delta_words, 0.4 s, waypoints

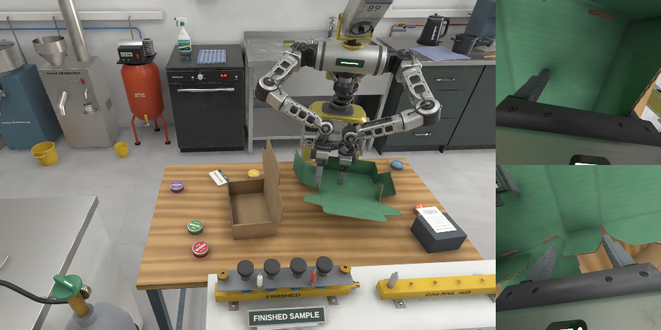R 297 814 988, -8 93 -36, -20 -37 -91, 79. L 420 869 1072, -1 100 -2, 22 3 97, 95. Base. Camera 883, 0 61 80, 100 -1 0

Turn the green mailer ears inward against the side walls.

R right 9 up 15 away 40 tipaway 18 tipright 4 close 2 L right 1 down 9 near 1 tipaway 2 open 1 B500500500
